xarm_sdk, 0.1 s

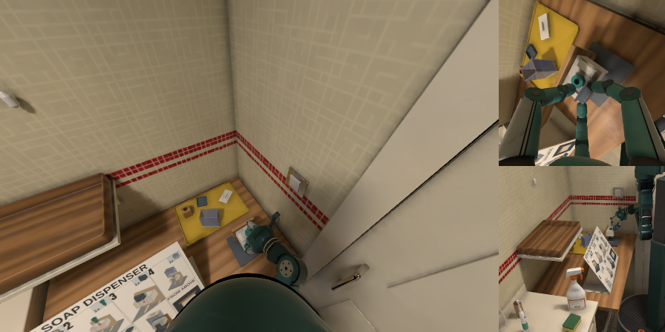R 376 -16 155, 45 30 -84, -73 -43 -54, 32, tips 0 -20 150, 23 13 152, -22 13 152. Base. Camera 111 -1 818, 70 -1 -71, -2 -100 0
arm.set_servo_cartesian([376.4, -16.2, 155.5, -147.5, 1.7, -58.5])
arm.set_gripper_position(182)
arm.move_thumb(0.0, -20.2, 150.5)
arm.move_index(23.1, 13.4, 152.0)
arm.move_middle(-22.1, 12.8, 151.8)
base.move(0.0, 0.0, 0.0)

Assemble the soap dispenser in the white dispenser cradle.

arm.set_servo_cartesian([376.4, -16.2, 152.4, -147.5, 1.6, -58.5])
arm.set_gripper_position(98)
arm.move_index(16.2, 9.4, 149.8)
arm.move_middle(-14.9, 9.2, 149.3)
